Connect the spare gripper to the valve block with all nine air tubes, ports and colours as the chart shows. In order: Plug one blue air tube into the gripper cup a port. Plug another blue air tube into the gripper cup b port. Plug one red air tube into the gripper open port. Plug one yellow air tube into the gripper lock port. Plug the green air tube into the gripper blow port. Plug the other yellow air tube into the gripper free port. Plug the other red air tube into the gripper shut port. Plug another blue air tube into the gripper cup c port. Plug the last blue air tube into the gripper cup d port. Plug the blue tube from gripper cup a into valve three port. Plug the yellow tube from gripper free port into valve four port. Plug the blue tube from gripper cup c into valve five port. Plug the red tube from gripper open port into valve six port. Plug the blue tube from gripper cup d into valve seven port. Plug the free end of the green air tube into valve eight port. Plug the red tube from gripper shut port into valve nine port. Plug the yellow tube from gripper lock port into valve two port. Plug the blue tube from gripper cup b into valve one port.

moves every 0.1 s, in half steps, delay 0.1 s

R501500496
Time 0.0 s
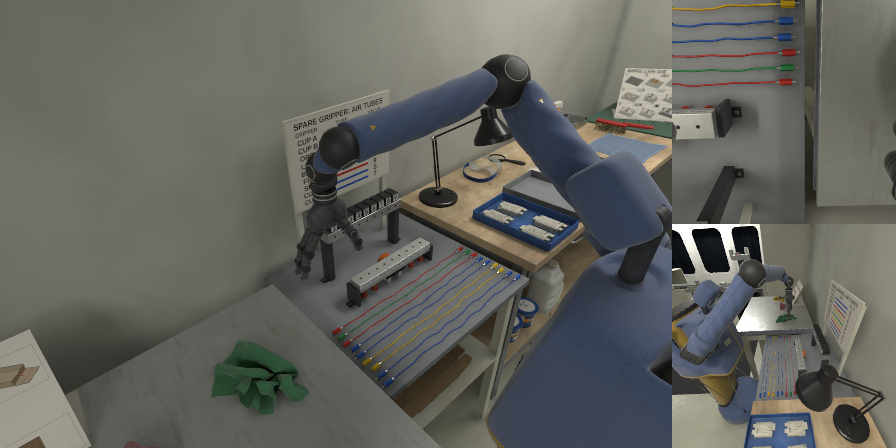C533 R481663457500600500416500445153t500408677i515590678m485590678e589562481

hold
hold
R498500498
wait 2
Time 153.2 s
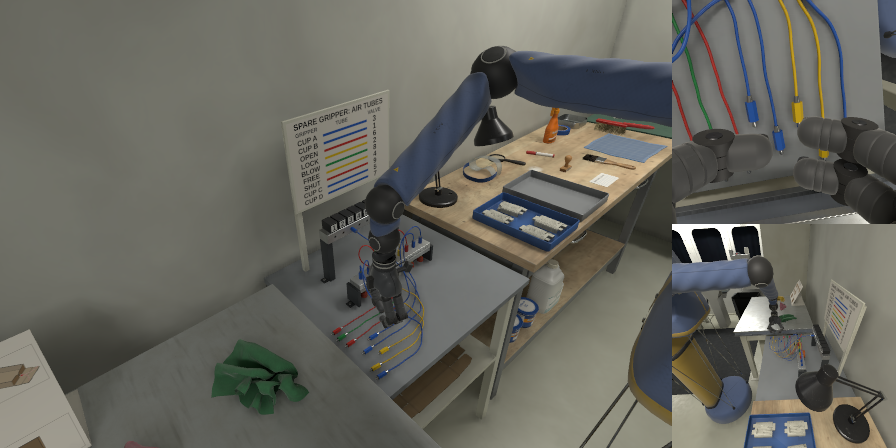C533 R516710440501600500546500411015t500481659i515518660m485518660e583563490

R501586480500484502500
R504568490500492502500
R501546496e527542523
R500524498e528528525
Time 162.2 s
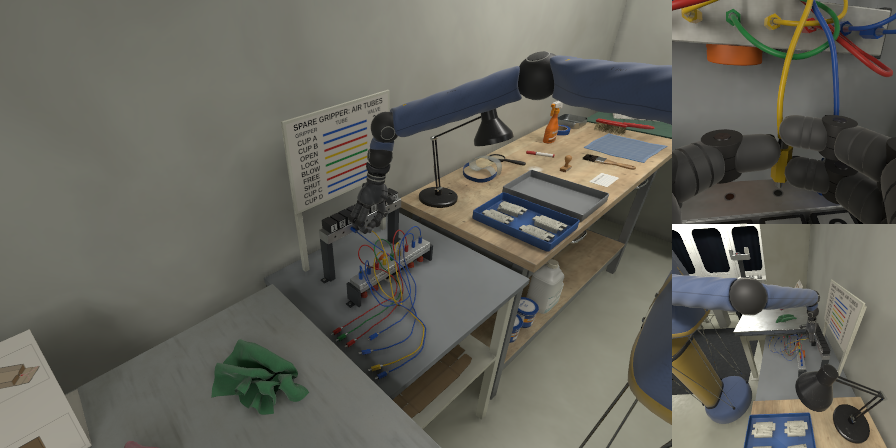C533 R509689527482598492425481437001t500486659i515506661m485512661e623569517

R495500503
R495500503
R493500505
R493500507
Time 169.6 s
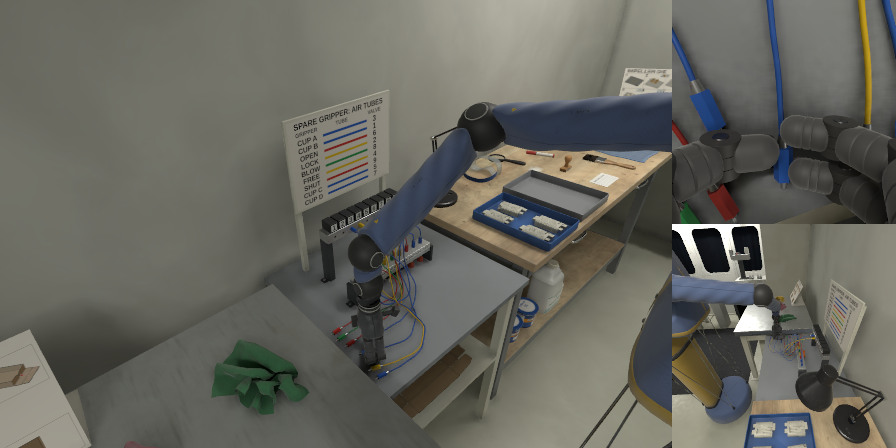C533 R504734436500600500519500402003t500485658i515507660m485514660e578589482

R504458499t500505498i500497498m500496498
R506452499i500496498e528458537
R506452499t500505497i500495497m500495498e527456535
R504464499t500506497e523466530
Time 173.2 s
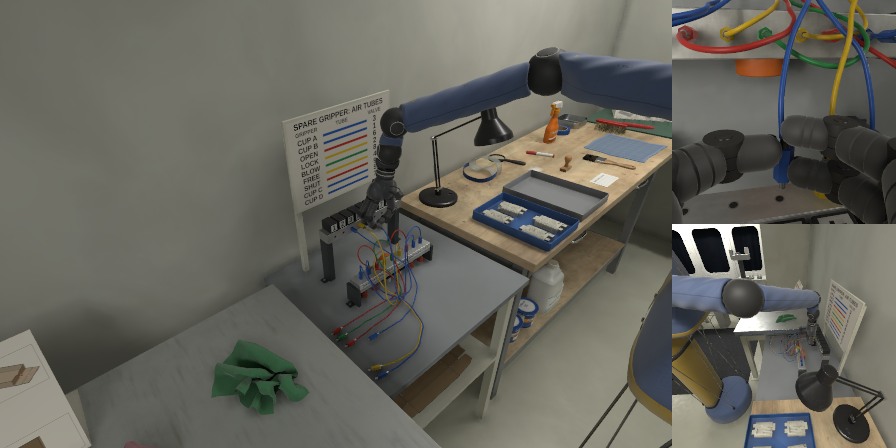C533 R517689531483598491420480443001t500487659i515507661m485514660e630568520

R498498498502500500500
hold
hold
hold
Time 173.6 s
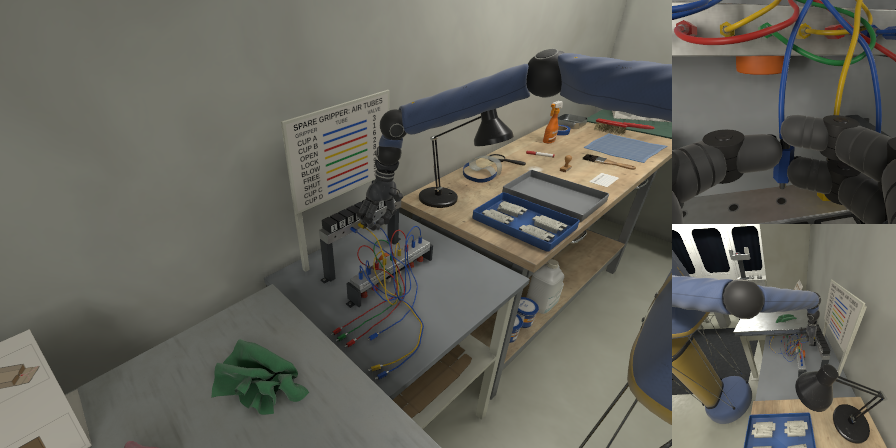C533 R517689531483598491420481443001t500487659i515507661m485514660e630568520

hold
R499500496
hold
hold
R501500496
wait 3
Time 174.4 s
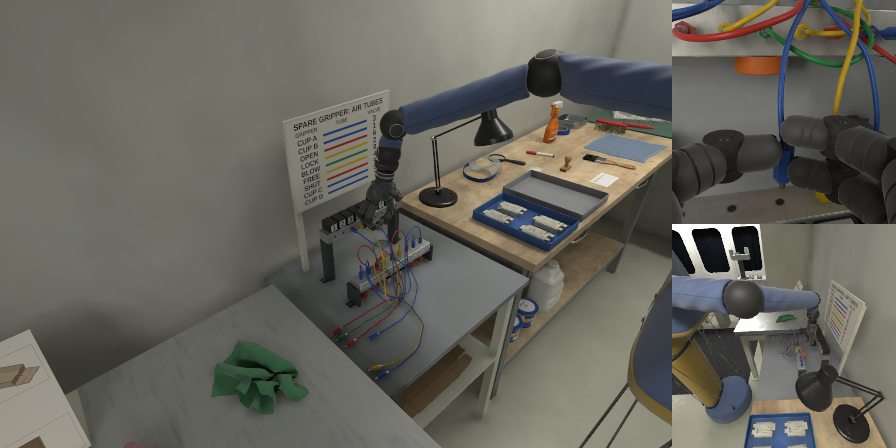C533 R517689530483598491420481443001t500487659i515507661m485513660e630568520

hold
R498500500500496500500
R497498506500494500500
R497498508500494498500
R495500505
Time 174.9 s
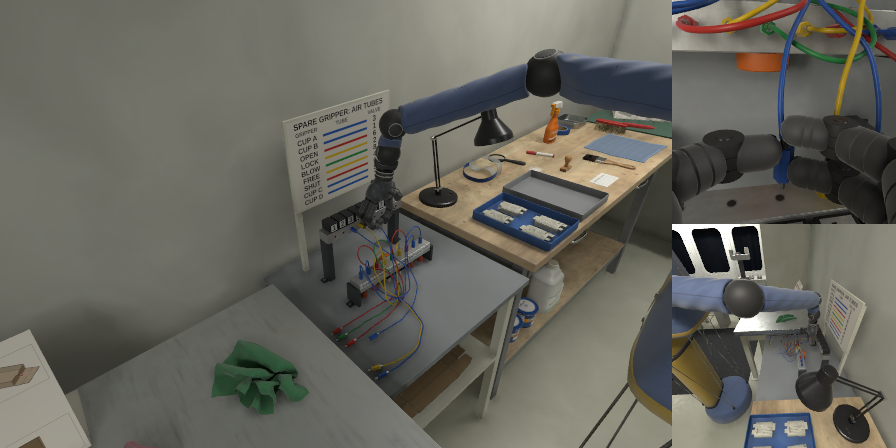C533 R516689532483598491422481440001t500487659i515507661m485513660e629568519

R495500503500498500500
R497500504
R495500503
R493500503
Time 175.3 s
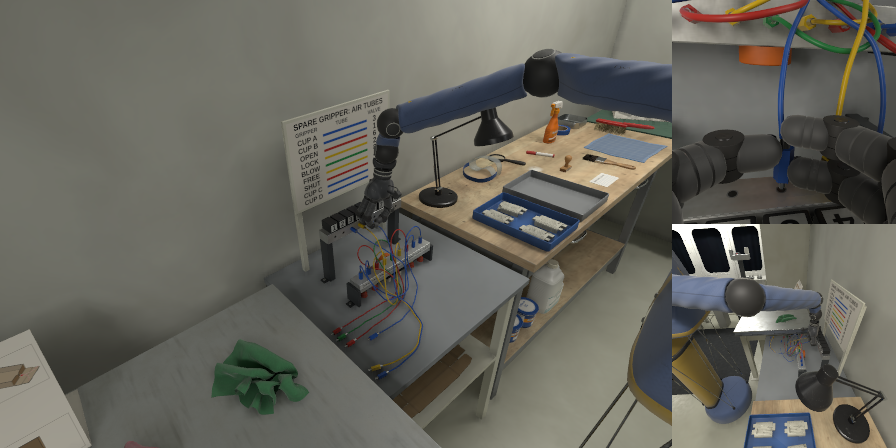C533 R515689533483598490423481440001t500487659i515507661m485513660e628568519

R493500505
R493500507
R491500507
R490498509
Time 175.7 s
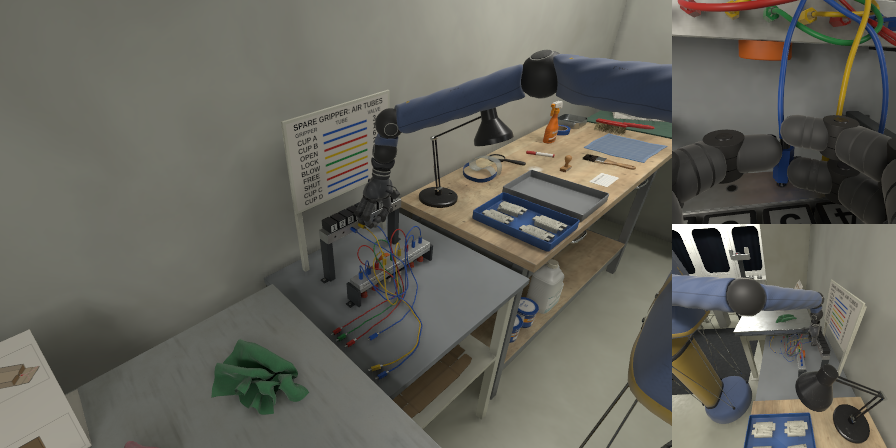C533 R514689534484598490423481440001t500487659i515507661m485513660e626569518

R488498512
R488498512
R490498509
hold
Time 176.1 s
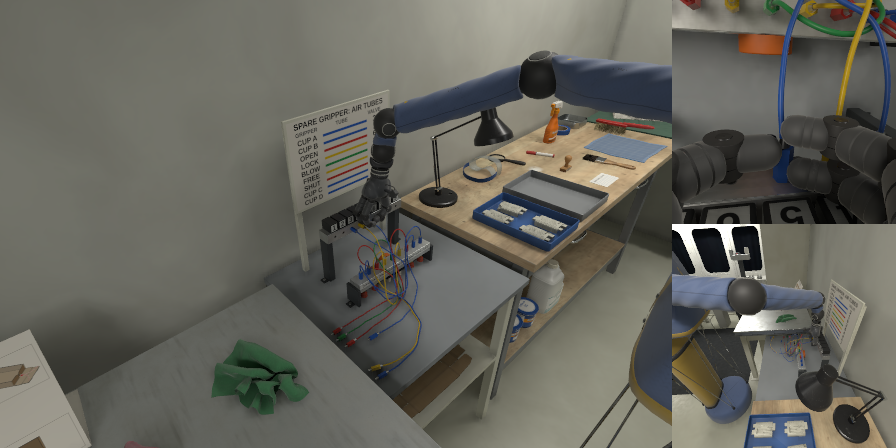C533 R514689535484598490423481440001t500487659i515507661m485513660e625569517

R493498507
hold
R493498505m500489494
R494498499t500509494i500493495m500492496
R497500493t500501498i500503498m500499499
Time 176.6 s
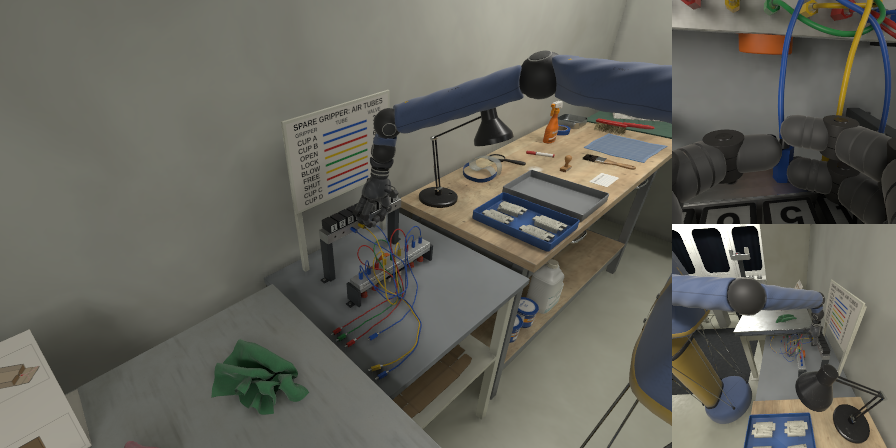C533 R514689535483598490423481440001t500487659i515507661m485513660e625569517

R497500493t500495500i500510499m500504500
R499496494t500494500i500510499m500505500
R501482496t500494501i500508500m500506501e523490510
R505466497i500503500e526476513
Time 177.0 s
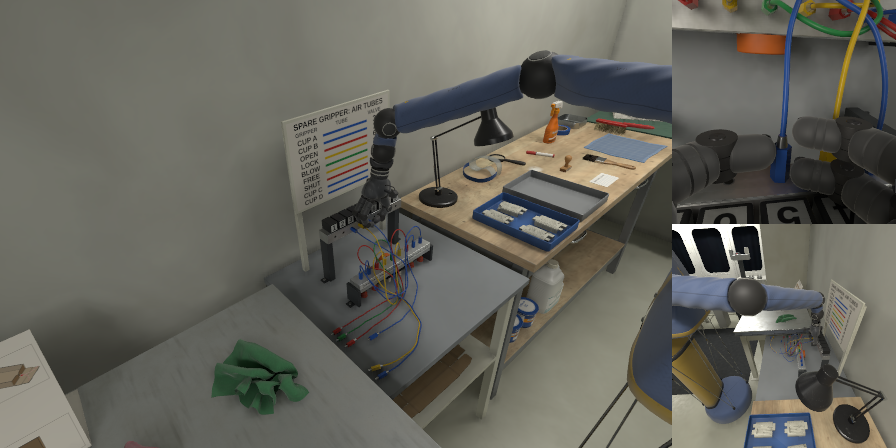C533 R513688535483598490423481440014t500481659i515517660m485517660e626567518

R502452486500494500500t500499500m500501500e526472513
R497450469500486498500t500501500m500499500
R478460439503472496500
R461482406505460495500
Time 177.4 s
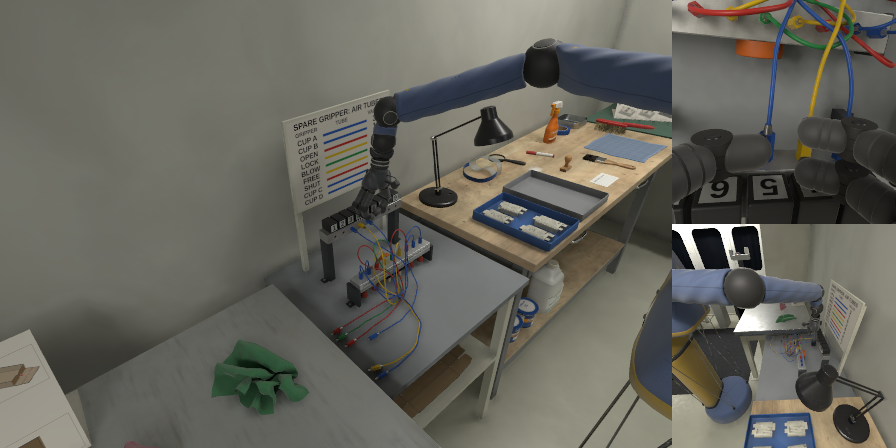C533 R512678529485598490430482431015t500481659i515518660m485518660e624560517

R451492390505452495500
R450494386503450494500e448480473
R452494385501450494500e448476471
R454494385499450496500e448484469
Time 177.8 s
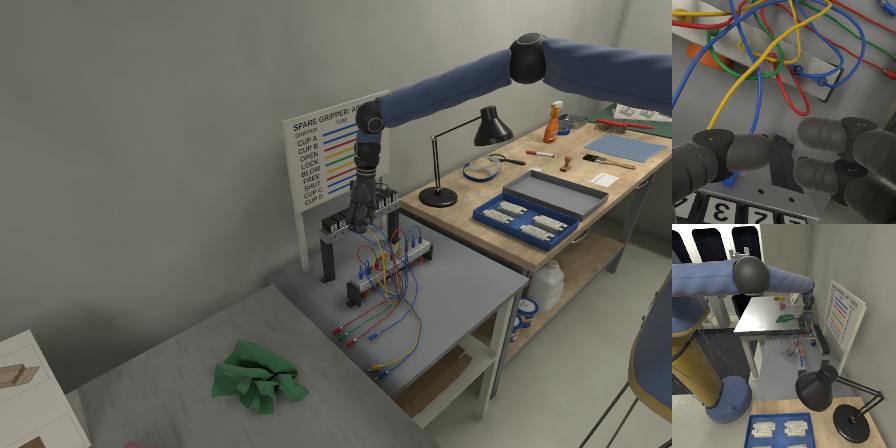C533 R502677504493599488459486410015t500481659i515518660m485518660e608556509

R452492387499450496500e445482464
R452502387499448496500
R455514393499448496500
R458526402496446497500
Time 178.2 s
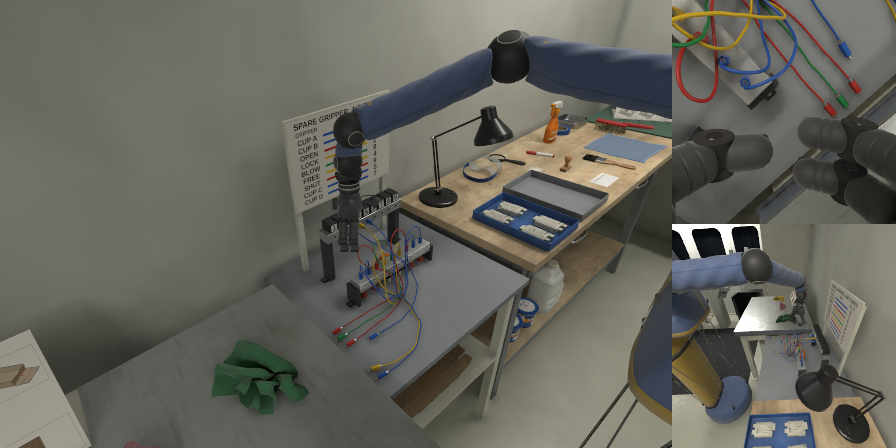C533 R493677481501599486496486401015t500481659i515518660m485518660e591553496

R462550414494446497500
R468570428494446497500
R475592443494448497500e451540455
R479606456494448499500e455550456
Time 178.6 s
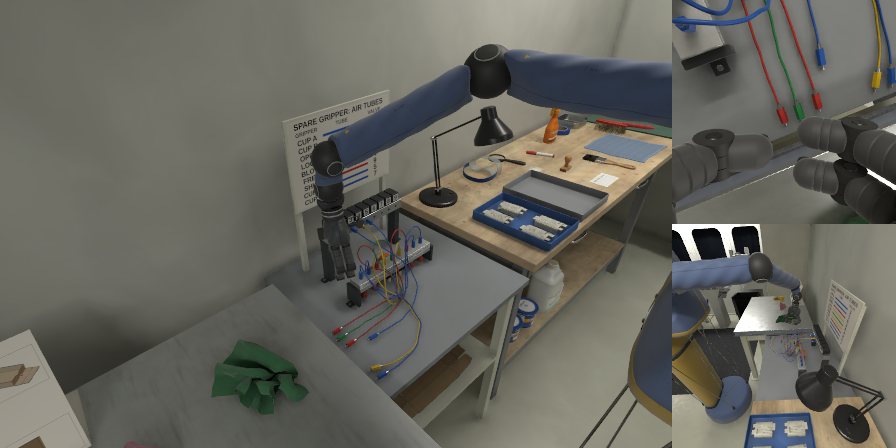C533 R486691465510598484536481408015t500481659i515518660m485518660e574560481

R482614462492450501500
R485614469492456501500e472586463
R490606478496468501500e488598476
R494594487500480502500e498588486
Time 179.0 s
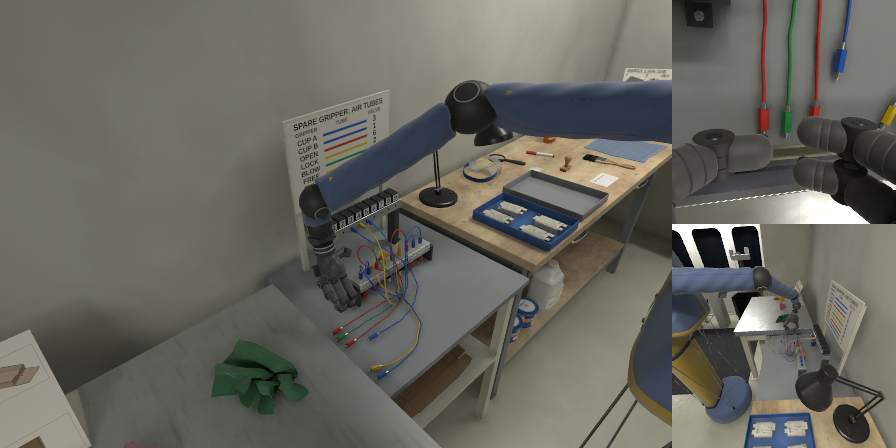C533 R483715458516597481563475426014t500481659i515518660m485518660e564579466

R499572494500490500500e509560495
R500550498502498500500
R500526500
R498508500
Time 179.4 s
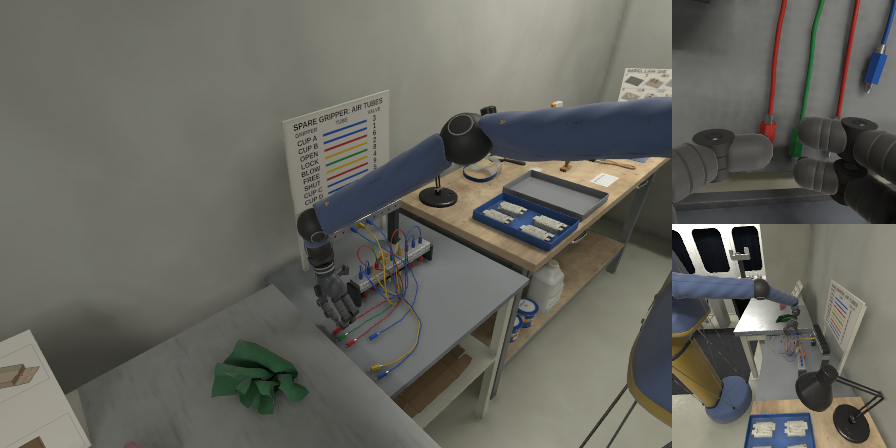C533 R483726458516597482566476429014t500481659i515518660m485518660e562589461

hold
hold
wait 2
R500502500
hold
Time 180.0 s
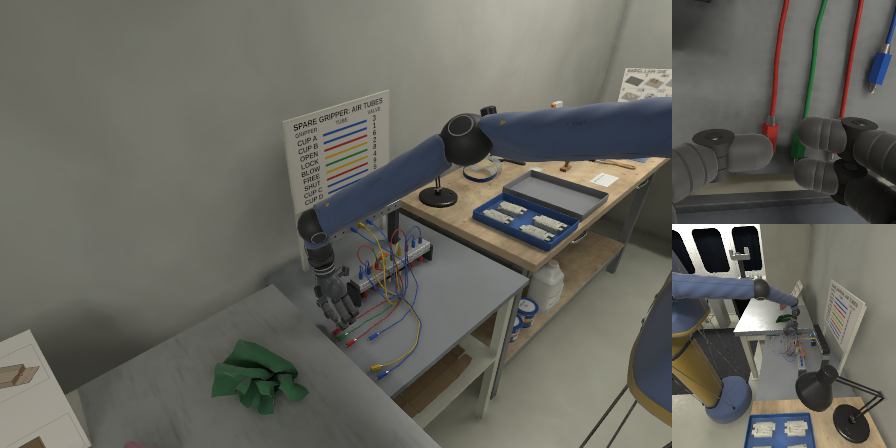C533 R482726457516597482566476429014t500481659i515518660m485518660e562589462

R500502500
hold
hold
hold
R498520498500506500500
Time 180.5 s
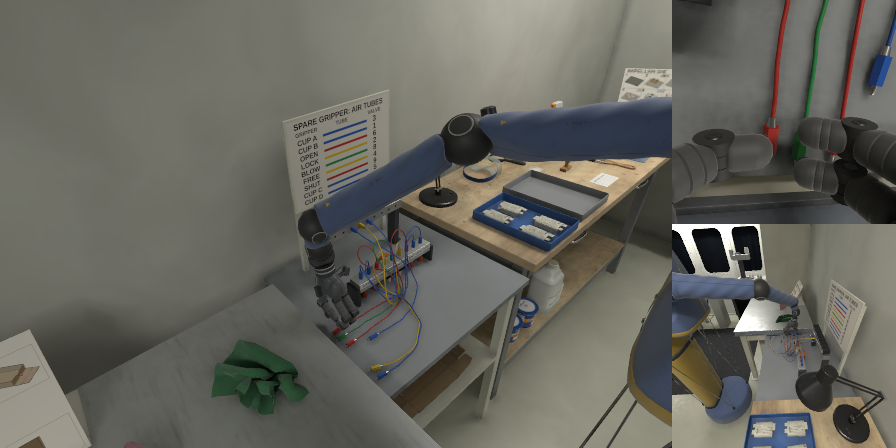C533 R483727458516597482566476429014t500481659i515518660m485518660e562589462

R498538500500512500500
R500538498500510500500
R500528500
R498520500502502502500
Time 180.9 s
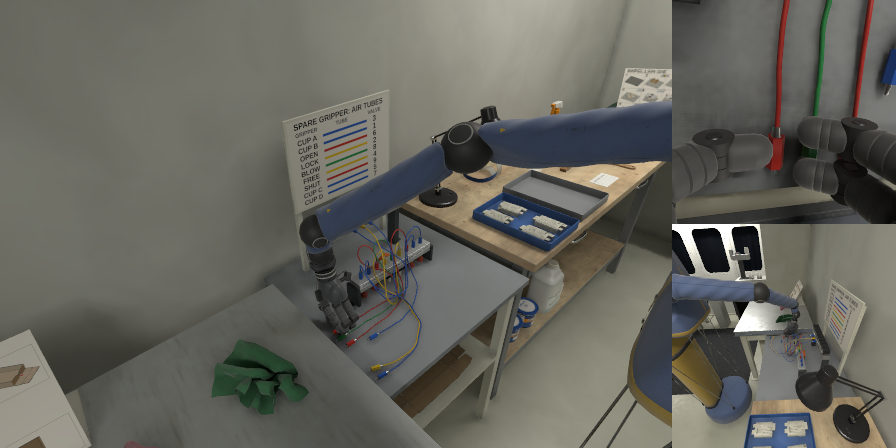C533 R483733458515597481561476425014t500481659i515518660m485518660e563595460

R498516500504502503500
R495510505509500506500
R493506507511500508500
R493504507511500508500
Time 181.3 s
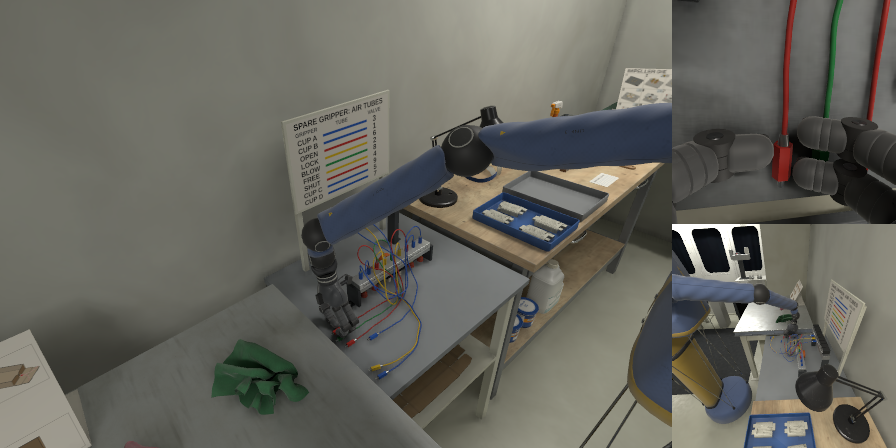C533 R482735459512598485562481424014t500481658i515518660m485517660e564595462

R493504505509500508500
R496502501505500505500
hold
R498502498502500500500
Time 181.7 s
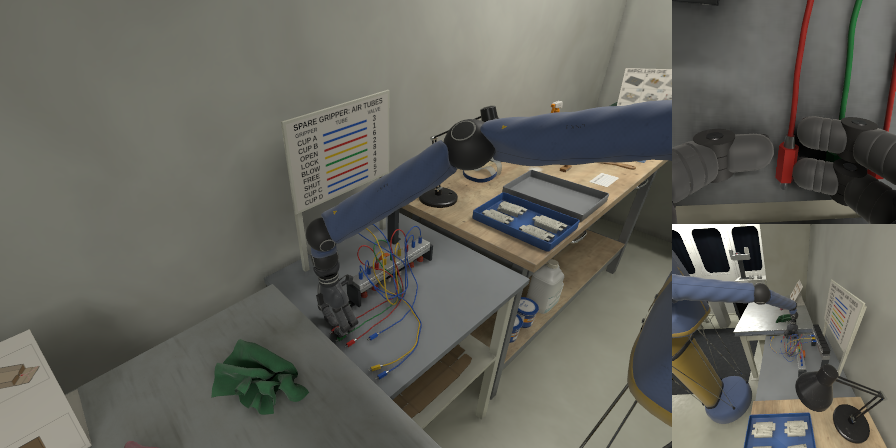C533 R481735460508599490562487423014t500481659i515518660m485517660e566594465

Rm500501500
R498502498
Rt500505500i500495500m500495500
Rm500495500
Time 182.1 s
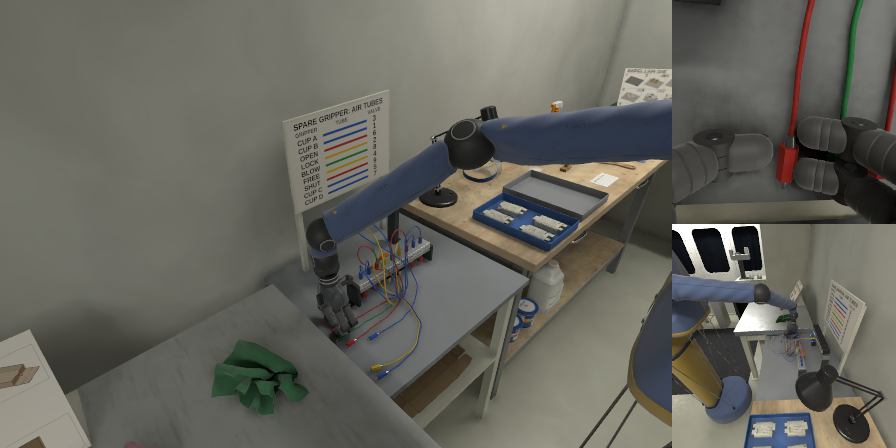C533 R481735460508599490562488423013t500482659i515517660m485517660e565594465

Ri500495500
Rt500504500i500495500m500495500
Rt500498500i500495500m500501500
Ri500495500m500501500
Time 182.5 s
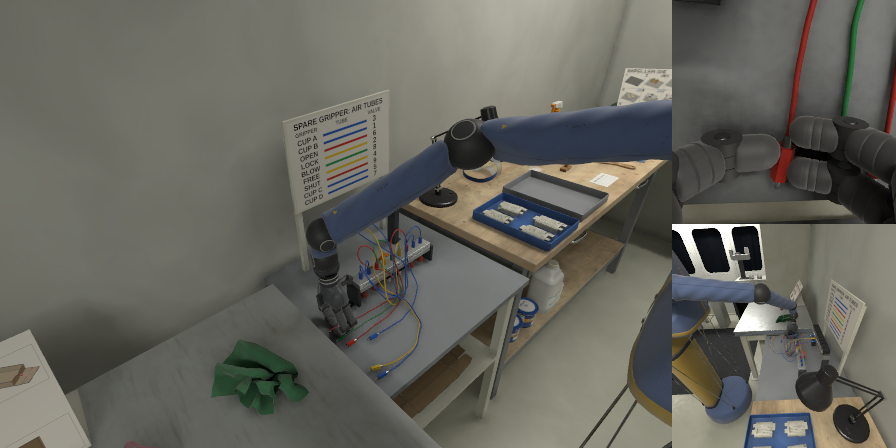C533 R481735460508599490562488423005t500486659i515512661m485513661e566594465

Ri500494499
Ri500494500
Ri500495500
Rt500501500i500499500m500499500
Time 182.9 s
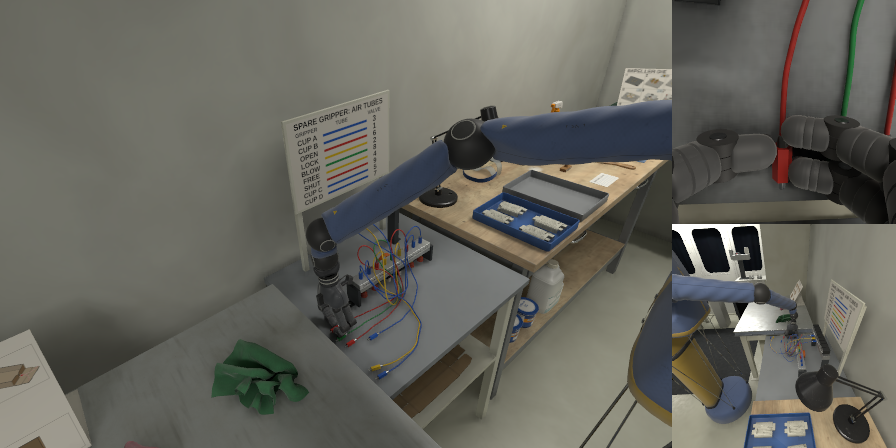C533 R481735460508599490562488423005t500483659i515506661m485514660e565594465

Rt500504498i500498498m500497499
Rt500505498
R498500498
R500490498m500497499
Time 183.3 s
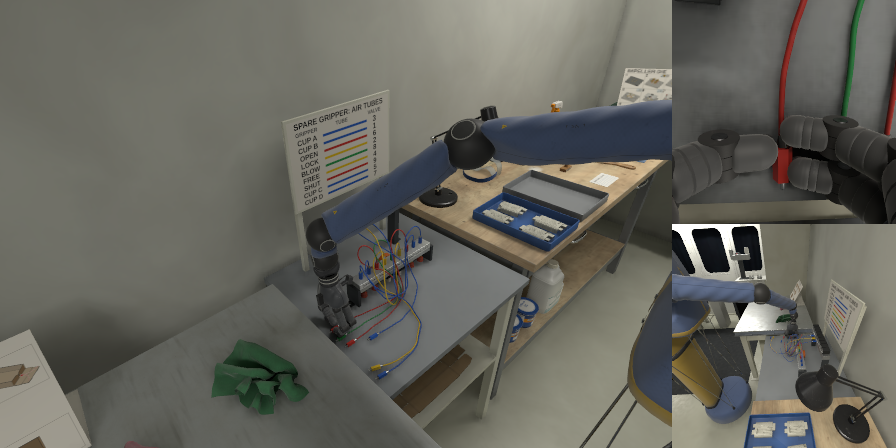C533 R481735460508599490562488423003t500485658i515507661m485513660e565593465

R500476498i500497498
R502462500t500504499
R504454503t500504498i500496498m500496498
R504452503t500505498
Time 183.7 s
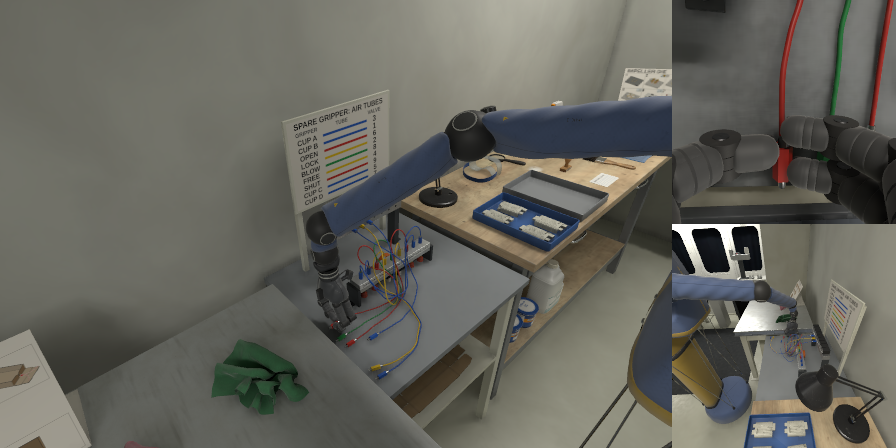C533 R481727461507599491562488423003t500485658i515507661m485513660e567588469

R502458502t500505497i500495497m500495497
R502478500t500506497i500494497
Rm500494497
hold
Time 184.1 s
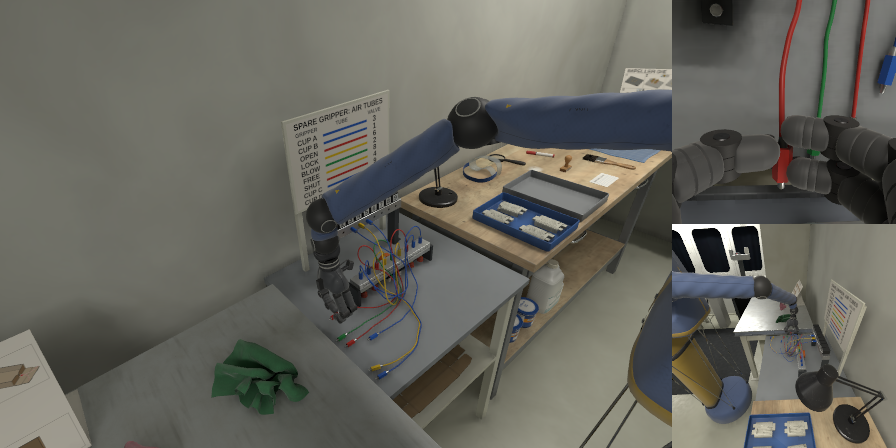C533 R482722461507599491562488423002t500486658i515507661m485513660e568583472

Ri500494496
R500492500500504500500t500508496i500492495m500493497
R501464506500514500500
R502434512502524502500t500509495
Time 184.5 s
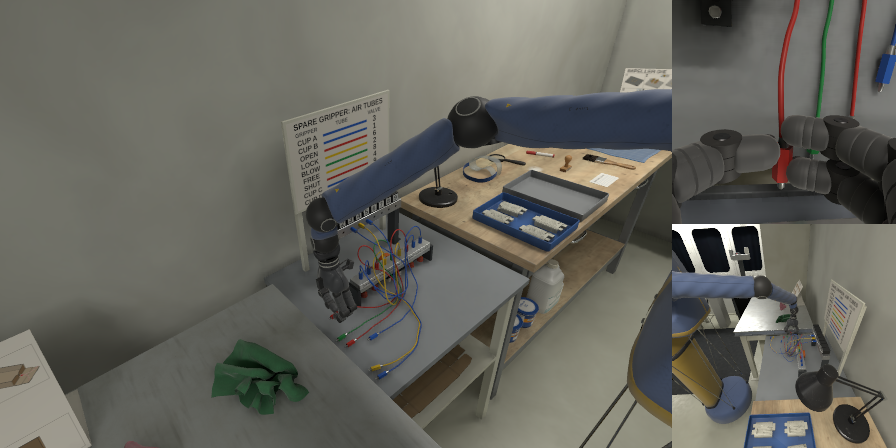C533 R482718462507599490558488420002t500486658i515507661m485513660e569581474

R501412516502534502500i500491495m500492496e551444569
R503396521502540500500t500510495e554436566
R506388525500544500500i500490494m500491495e561438569
R509388530500548502500e568442576
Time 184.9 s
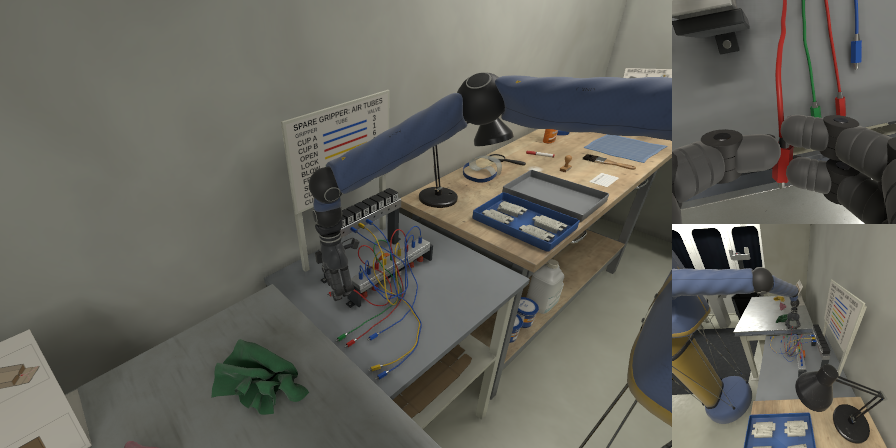C533 R483696467502600491533490406002t500486658i515507661m485513660e577569485

R521400544498550502500t500511494i500489494m500490495e582450581
R535414559498552502500
R549434573496554501500t500512493i500488493m500489494
R559456583496554499500
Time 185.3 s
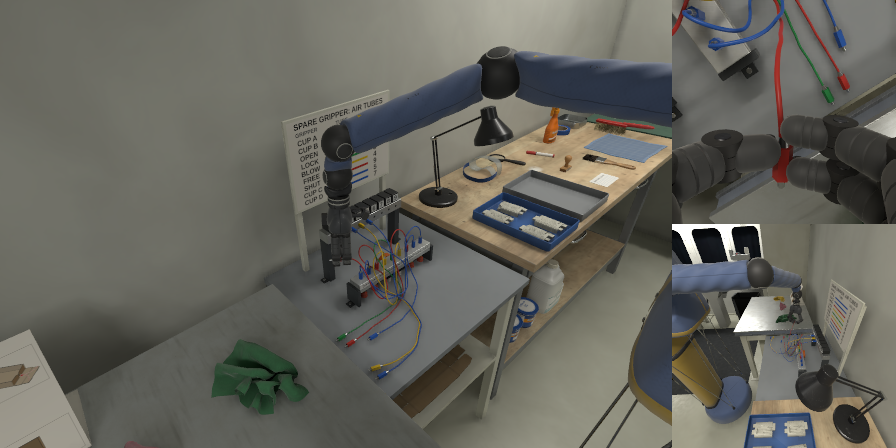C533 R490677480496599490495490401002t500486659i515507661m485513661e593560499

R568476591496552499500t500513492i500488492m500488494
R572490591496548501500
R574500591496546501500e624512570
R574504591496546499500e615510562
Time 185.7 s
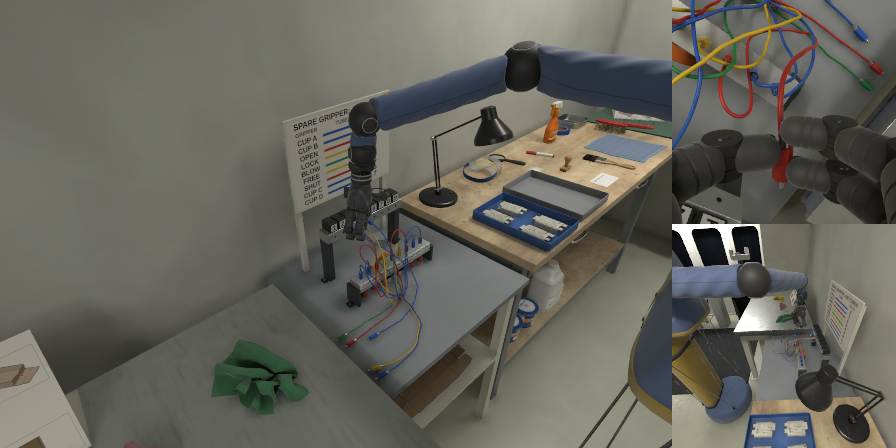C533 R505673501491599490459487410001t500486659i515507661m485513661e614561512

R574506591494544499500e615518554
R574506591494544501500e617516550
R572510591494542501500
R561512585496538501500
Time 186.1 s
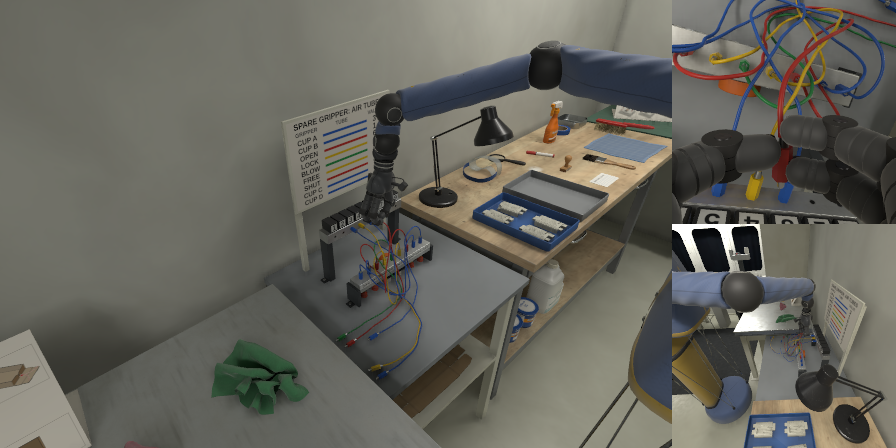C533 R521674521487598489431483429001t500486659i515507661m485512661e634564521

R537532569496528501500
R514546549498516500500
R495548532
R487544518502502500500
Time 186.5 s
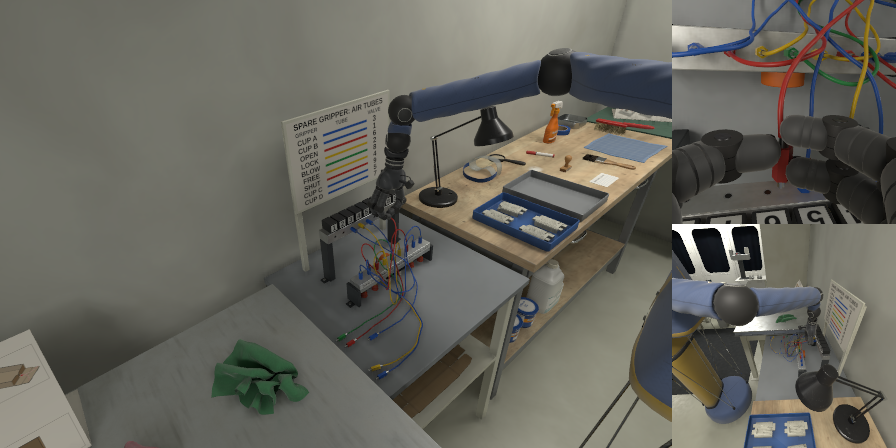C533 R525683534485598488422481440001t500486659i515507661m485512661e638570522

R488538510
R492528509
R497516504
hold
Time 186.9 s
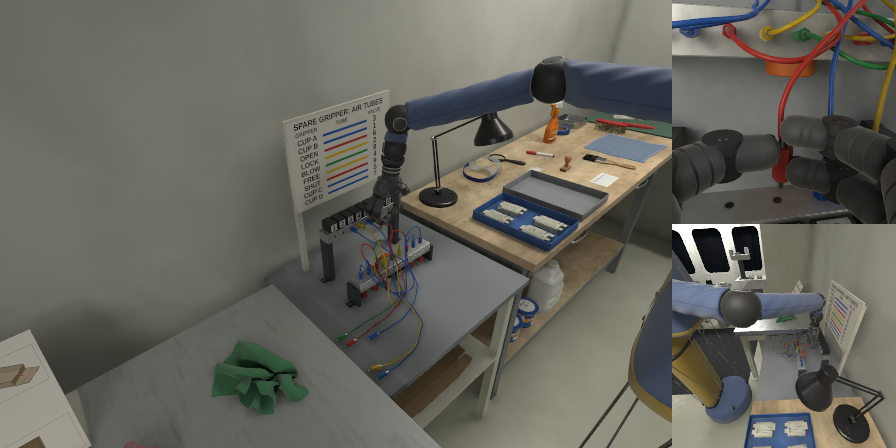C533 R524689536485598488422481441001t500486659i515507661m485512661e635574521

hold
hold
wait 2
R499498496
hold
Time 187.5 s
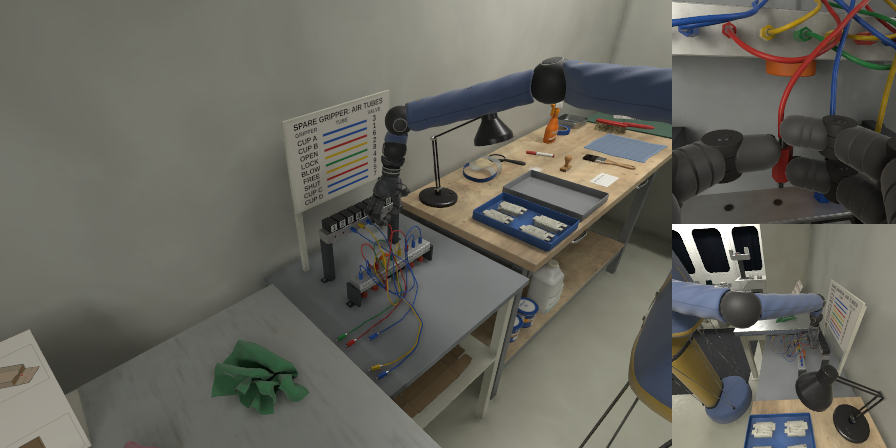C533 R523689536485598489422481441001t500486659i515507661m485512661e635574521

R499500496
hold
hold
R500500500502498500500
R499500504504498503500
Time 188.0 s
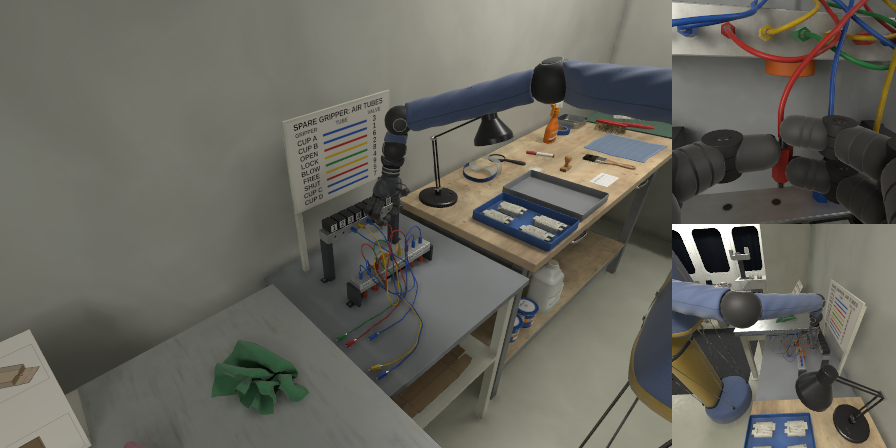C533 R523689536484598489422481440001t500486659i515507661m485512661e635574521

R497500504
R497500504
R495500503
R495500503
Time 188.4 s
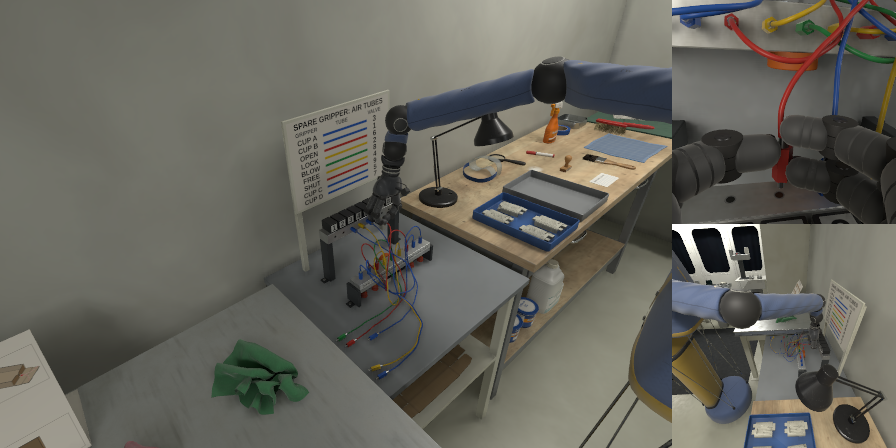C533 R523689538483598490423481440001t500486659i515507661m485512661e636574521

R495500503502498500500
R493500505
R493500505
R493500505
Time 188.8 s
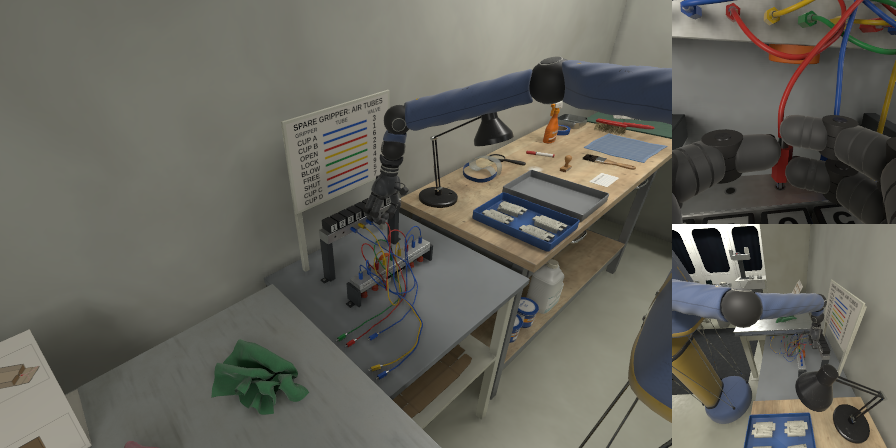C533 R522689539484598490423481439001t500486659i515507661m485512661e634574521

R491500507
R490500509
R490500511
R488498512
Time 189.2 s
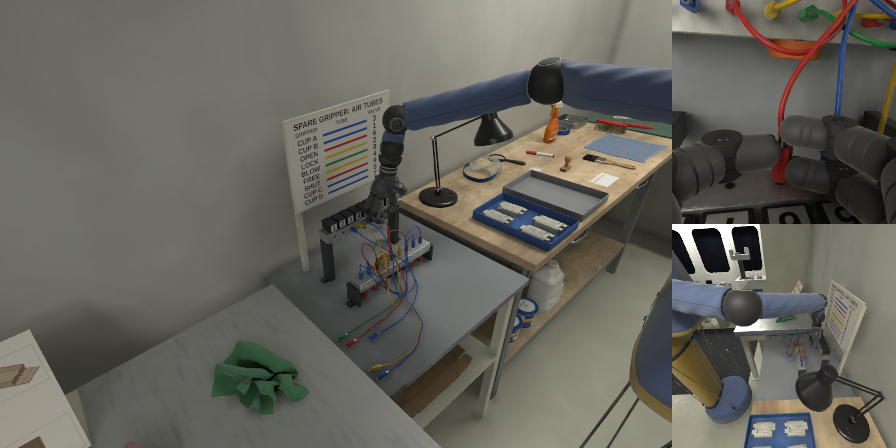C533 R521689541483598490423481439001t500486659i515507661m485512661e633574520

Re510498504
hold
hold
hold
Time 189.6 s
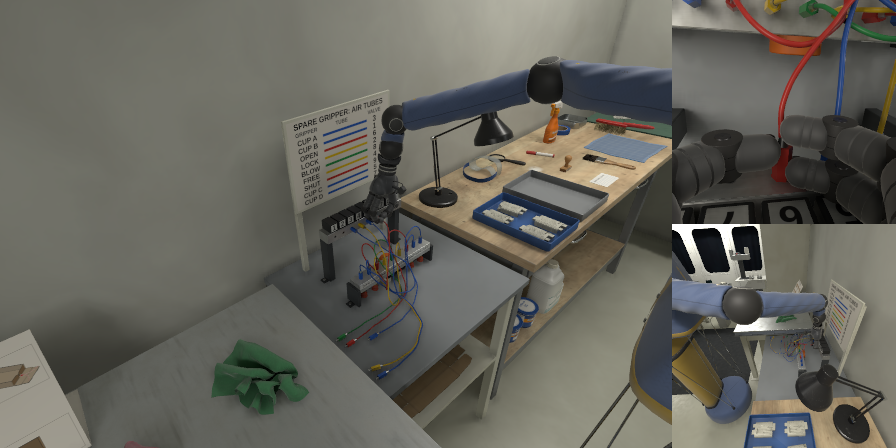C533 R520689541484598490423481439001t500486659i515507661m485512661e632573520

R496500499t500514492
R497500493t500510494i500493494m500492495
R497500491t500501498i500503498m500500498
R497498493t500496500i500510499m500505500
R501482494t500495500i500510499m500506500
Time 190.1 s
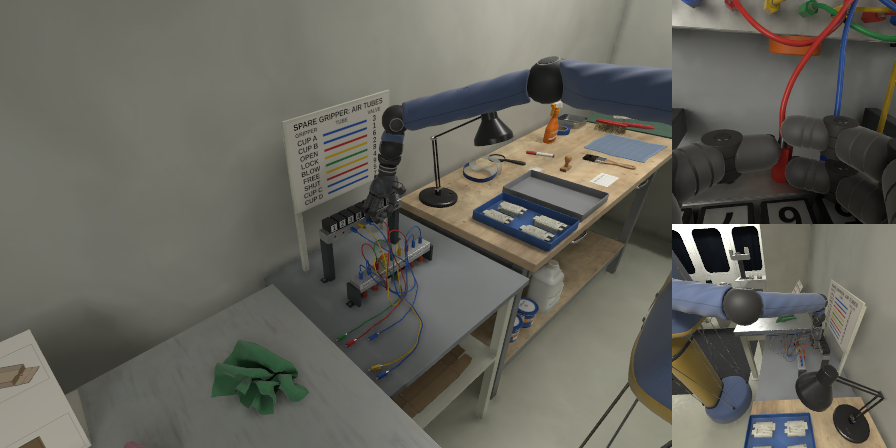C533 R520689541483598491423481439003t500485658i515509661m485512660e632573520

R503464494t500495501i500509500m500506501
R505450485500496500500t500497500i500504500m500503500
R502448466502488500500t500499500i500501500m500501500
R493464432506476499500e519470507
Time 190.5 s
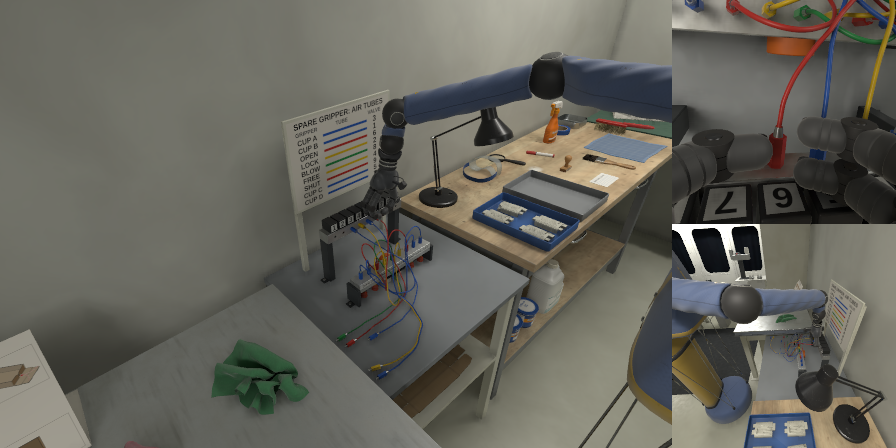C533 R521681539483598491425481437016t500480659i515518660m485518660e635568521

R483482398509464497500t500501500
R478490379509458497500
R478496375507458497500
R478494377507458497500
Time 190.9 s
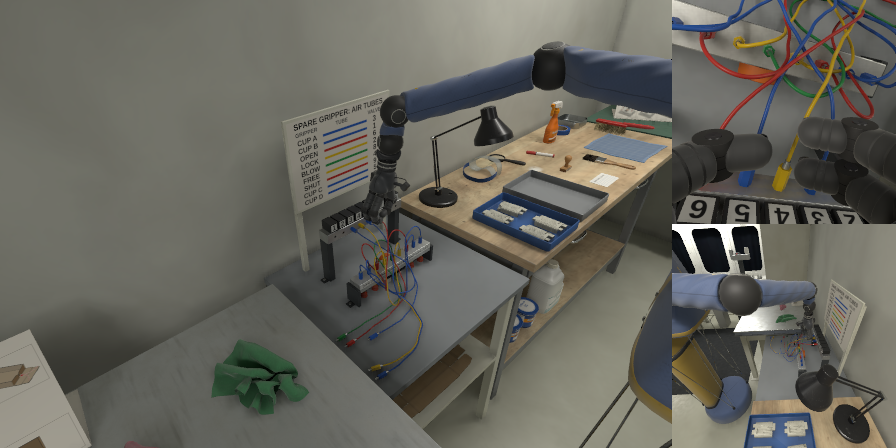C533 R518677517486599493444486418015t500481659i515518660m485518660e630563519

R476494374507456497500
R478496377507456497500e475484490
R478498375507456497500e468484485
R478506375507456497500e466490484
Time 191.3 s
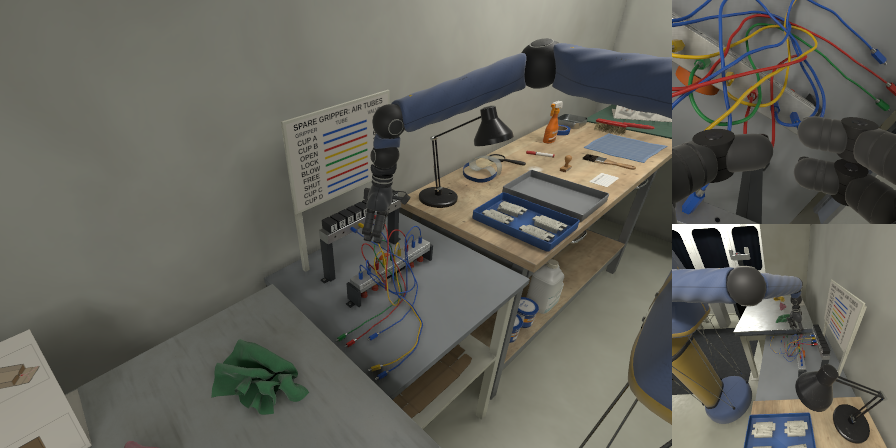C533 R514676491490599495474493404015t500481659i515518660m485518660e618560514

R480520379505452495500e461498481
R484548390505450495500e457512477
R490574403505448495500
R495590422505450497500
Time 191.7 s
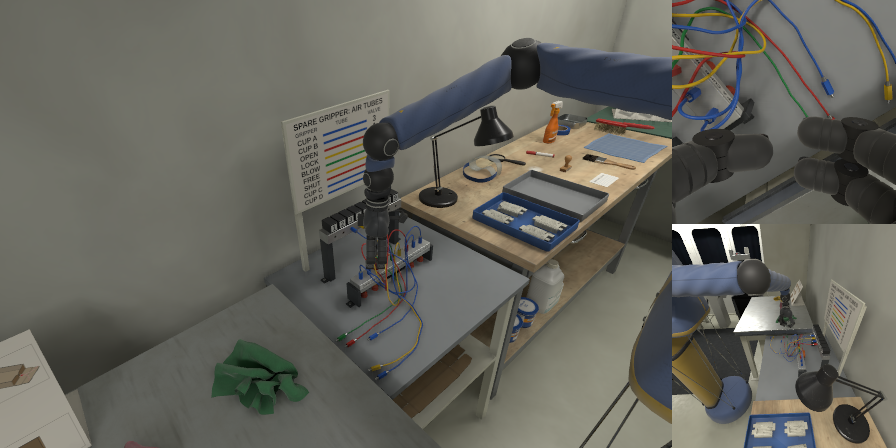C533 R510683466495600497510498401015t500481659i515518660m485518660e602562505

R498606439505454497500
R502614452505456497500e477552482
R503616458503460496500
R501606470502472498500
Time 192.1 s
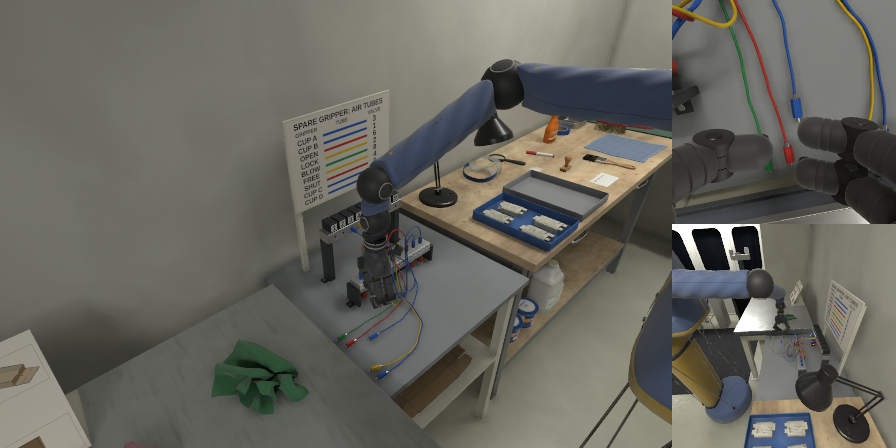C533 R510706453499600499544500410015t500481659i515518660m485518660e591574497

R503594480502482498500
R502570490
R501550496502498502500
R500526498
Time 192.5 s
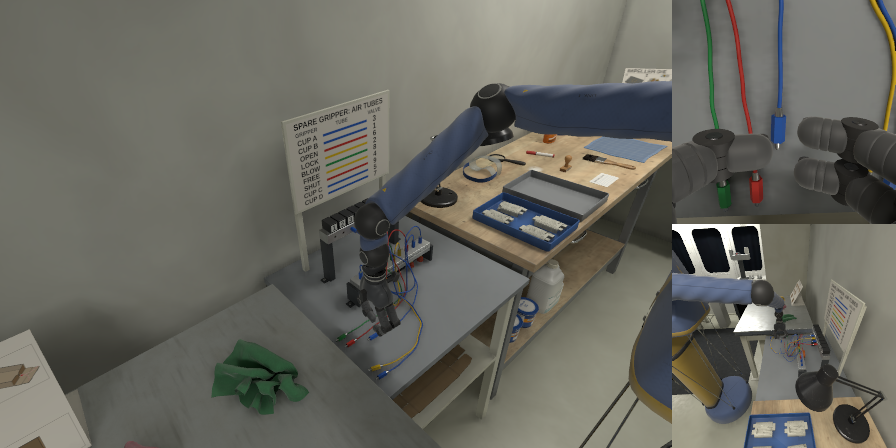C533 R510724450501600500554499416015t500481659i515518660m485518660e588584492

hold
hold
hold
hold
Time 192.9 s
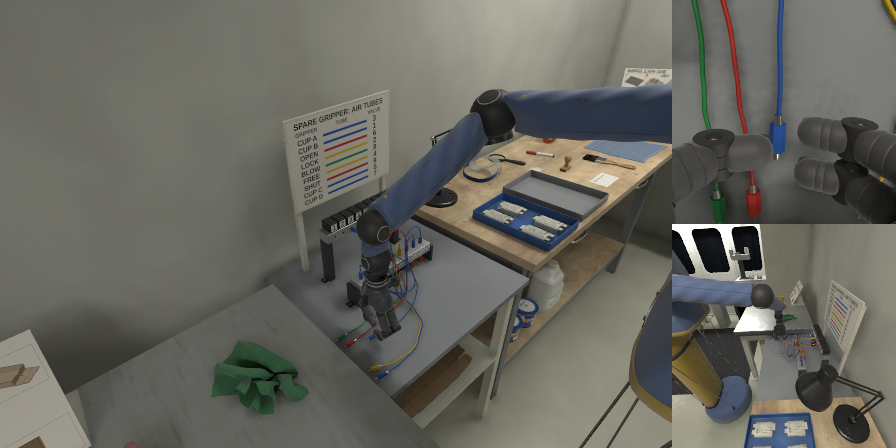C533 R510726450499600500555500416015t500481659i515518660m485518660e588585493

hold
R500502500
hold
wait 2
R500518500
